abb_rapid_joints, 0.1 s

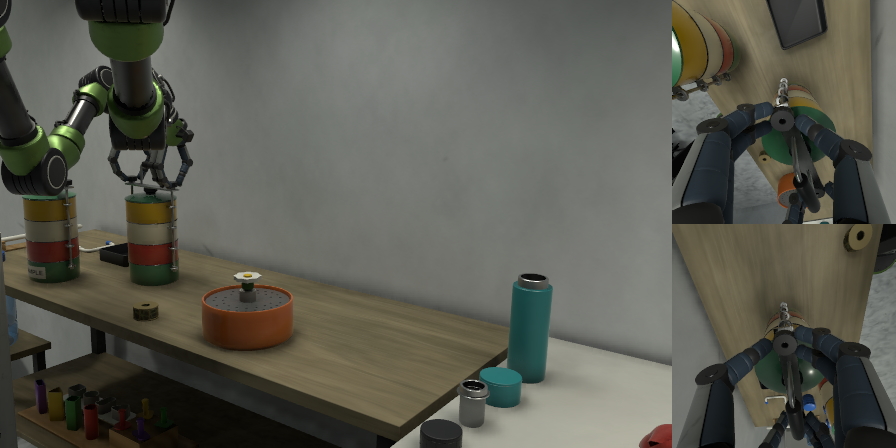R joints -50 49 57 -30 -80 -131, 572 272 1064, -1 0 -100, -100 2 1, 24, tips 0 -22 145, 12 20 147, -12 19 146. L joints 28 23 104 31 -99 140, 567 418 1065, -1 0 -100, 91 -43 -1, 24, tips 0 21 145, 12 -20 146, -12 -20 146. Torso joints 705. Base. Camera -539 -1051 1322, 79 58 -21, 60 -80 2
T_ROB_R: MoveAbsJ [-49.6,49.1,57.2,-30.2,-80.1,-131.1], vmax, fine, tool0;
T_ROB_R: g_MoveTo 24.1;
T_ROB_R: Set_thumb [0.0,-21.7,144.9];
T_ROB_R: Set_index [11.5,19.6,146.5];
T_ROB_R: Set_middle [-11.5,19.3,146.3];
T_ROB_L: MoveAbsJ [28.1,22.9,103.9,31.2,-99.0,139.5], vmax, fine, tool0;
T_ROB_L: g_MoveTo 24.2;
T_ROB_L: Set_thumb [0.0,21.2,145.1];
T_ROB_L: Set_index [11.5,-20.1,146.4];
T_ROB_L: Set_middle [-11.5,-20.2,146.3];
Set_torso [705.2];
Set_base [0.0,0.0,0.0];

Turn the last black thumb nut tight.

T_ROB_R: MoveAbsJ [-46.9,44.8,65.1,-12.0,-71.6,-162.7], vmax, fine, tool0;
T_ROB_R: g_MoveTo 19.5;
T_ROB_R: Set_thumb [0.0,-18.7,144.9];
T_ROB_R: Set_index [11.5,15.6,146.5];
T_ROB_R: Set_middle [-11.5,15.3,146.3];
T_ROB_L: MoveAbsJ [24.7,19.9,108.5,12.3,-89.9,165.0], vmax, fine, tool0;
T_ROB_L: g_MoveTo 20.5;
T_ROB_L: Set_thumb [0.0,18.2,145.1];
T_ROB_L: Set_index [11.5,-16.1,146.4];
T_ROB_L: Set_middle [-11.5,-16.2,146.3];
Set_base [0.0,-0.1,0.0];
